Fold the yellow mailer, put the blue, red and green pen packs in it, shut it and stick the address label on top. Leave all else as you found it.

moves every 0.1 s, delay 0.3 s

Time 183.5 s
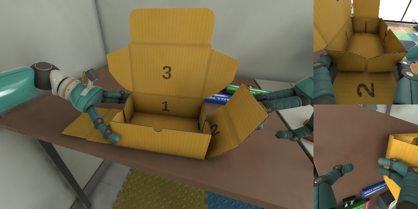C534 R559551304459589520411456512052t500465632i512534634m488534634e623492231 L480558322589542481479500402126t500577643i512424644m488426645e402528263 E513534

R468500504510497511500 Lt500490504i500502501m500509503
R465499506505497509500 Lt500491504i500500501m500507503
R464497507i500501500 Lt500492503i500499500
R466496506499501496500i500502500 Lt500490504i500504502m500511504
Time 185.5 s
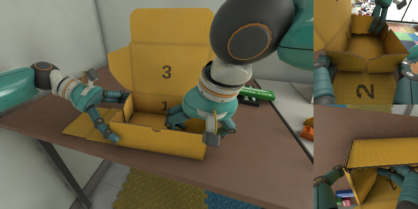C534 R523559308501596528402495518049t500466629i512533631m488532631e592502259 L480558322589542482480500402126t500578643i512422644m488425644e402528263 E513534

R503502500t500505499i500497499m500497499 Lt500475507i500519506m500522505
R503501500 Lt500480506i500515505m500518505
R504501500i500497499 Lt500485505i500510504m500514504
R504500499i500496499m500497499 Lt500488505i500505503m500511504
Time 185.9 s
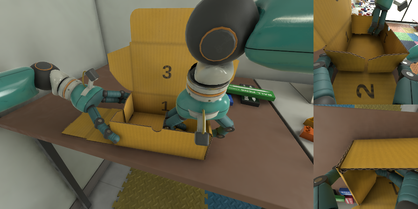C534 R524560308510596526402505521048t500465631i512533633m488528631e586501262 L480558322589542482480500402126t500578643i512424644m488425644e402528263 E513534

R503500499t500504499i500493497m500494499 Lt500490505i500503502m500509504
R503500499t500503499i500495498m500496500 Lm500510504
R503500499 Lt500485505i500510504m500514504
R503500500500500501500t500502499i500497499m500497499 Lt500477507i500517506m500520506
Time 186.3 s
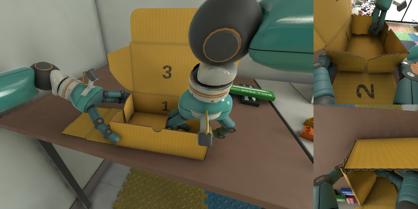C534 R525560308510596526402505521042t500470629i512532632m488526630e587501262 L480558322589542482480500402126t500579643i512422643m488425644e402529263 E513534

R503500500501499502500t500502500m500497499 Lt500469508i500524508m500527507
R503499499501498504500 Li500524507m500528506
R502499499501499504500m500497499
Rt500501500i500497500m500496500 Lt500472508i500521507m500524506
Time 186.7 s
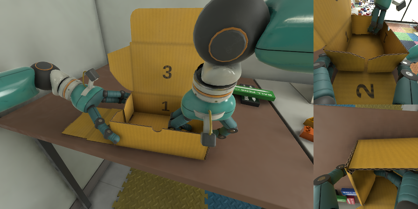C534 R526560308509596526402504521036t500473628i512528630m488524630e588501261 L480558322589542482479500402126t500578643i512422644m488425644e402528263 E513534

Rt500501500 Lt500477507i500516506m500520505
Rt500501500 L500500500t500479506i500515505m500518505
Rt500502500i500497500m500496499
Lt500480506i500517506
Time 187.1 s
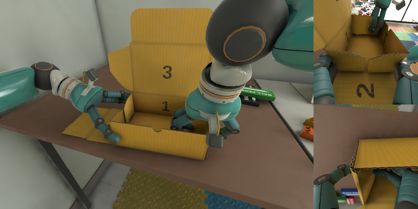C534 R527560308505596528402500519034t500474629i512527630m488523630e591501260 L480558322589542482480500402126t500579643i512424644m488425645e402529263 E513534

Rm500496499
Rt500502499i500497499m500496499
R500500500500500501500 Lt500483506i500514505m500515504
R501500499501498505500m500496499 Lt500487505i500507503m500511504
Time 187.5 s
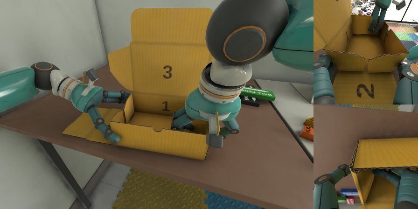C534 R527559308505596528402500519030t500476629i512525630m488522631e591501260 L480558322589542482480500402126t500579643i512424644m488425645e402529263 E513534

R502499498501497510500t500502500m500496499 Lt500489505i500503502m500509503
R503499498501497512500t500503500i500497500m500495499 Lt500490504i500501501m500508503
R503500499502497511500i500496499m500495498 Li500504502m500510504
R503500500502497508500t500503499i500496499m500494498 Lt500483506i500511504m500514504
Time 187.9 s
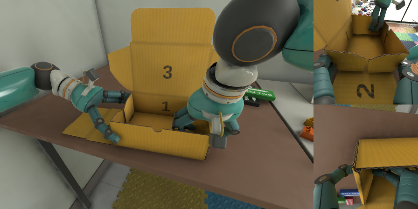C534 R527559307500596529402494518028t500477628i512523630m488520631e593501258 L480558322589542482480500402126t500579643i512423644m488425644e402529262 E513534

R502500500t500504499i500496499m500494498 Lt500474508i500519507m500522506
R501501500499501495500t500504499i500495499m500494498 Lt500468508i500524507m500527506
R501502500497504488500t500504499m500494498 Lm500527506
R501501501498504487500t500504499i500495499m500493498
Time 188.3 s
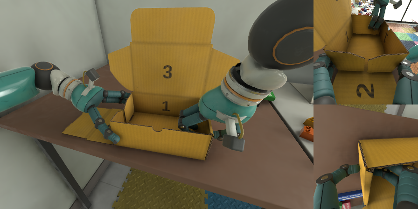C534 R528559307486594531403481513022t500480628i512521630m488518630e600503252 L480558322589542481479500402126t500579643i512422644m488425644e402529263 E513534

R501501501498503489500t500505498i500495499m500493498 Lt500475507i500517506m500521506
R501500500499502493500t500506498i500495499m500493498 Lt500480506i500513505m500517505
Rt500506498i500495499m500493498 Lt500485505i500510504m500513504
Rt500507497i500496499m500493498 Lt500488505i500506503m500511504
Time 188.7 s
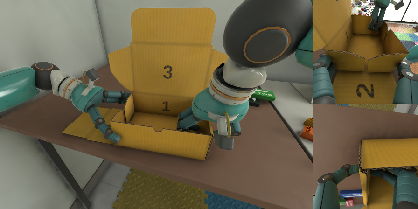C534 R528560307501596528402496518015t500483628i512517629m488515630e595502257 L480558322589542481479500402126t500578643i512424644m488425645e402528263 E513534

Rt500507497i500496499m500492498 Lt500489504i500503502m500509503
Rt500507497i500496499m500492497 Lt500489505i500505503m500511504
Rt500508497i500495499m500492497 Lt500483506i500511504m500515504
Rt500509496i500495499m500491496 Lt500481507i500515506m500517505
